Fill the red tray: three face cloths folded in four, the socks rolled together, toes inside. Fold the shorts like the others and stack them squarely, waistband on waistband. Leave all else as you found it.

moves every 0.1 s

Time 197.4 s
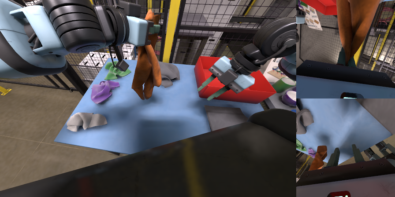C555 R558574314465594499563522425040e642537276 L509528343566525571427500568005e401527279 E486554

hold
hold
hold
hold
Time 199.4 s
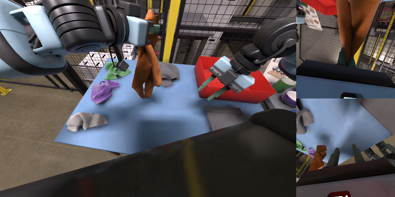C555 R558574314465594499563522425040e642537276 L509528343566525571427500568005e401527279 E486554

hold
hold
hold
hold
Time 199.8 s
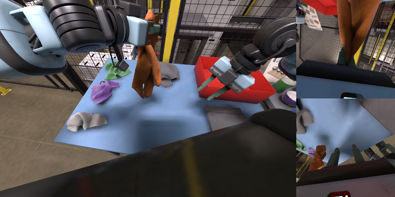C555 R558574314465594499563522425040e642537276 L509528343566525571427500568005e401527279 E486554

hold
hold
hold
hold
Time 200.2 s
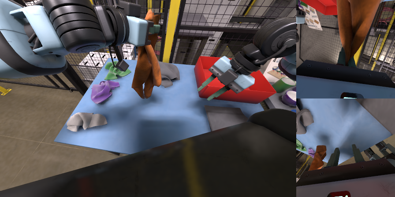C555 R558574314465594499563522425040e642537276 L509528343566525571427500568005e401527279 E486554

L502497502505500496500
L503493503509500492500
L502493503511500490500
L502492502511500490500
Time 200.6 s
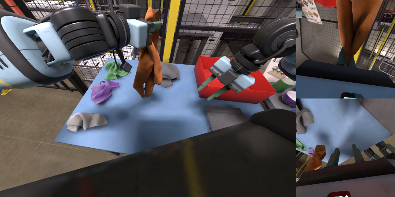C555 R558574314465594499563522425040e642537276 L509526344568511573427500568005e402537279 E486554

L502492502511501489500
L502492502511501489500
L502493503511500490500
L502493503511499490500
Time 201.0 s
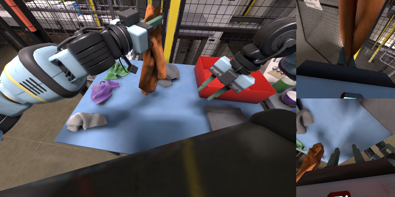C555 R558574314465594499563522425040e642537276 L511522345568489572427500569005e405553280 E486554

L502493502511500489500
L502493502511500489500
L502492503511500490500
L501493503510500490500
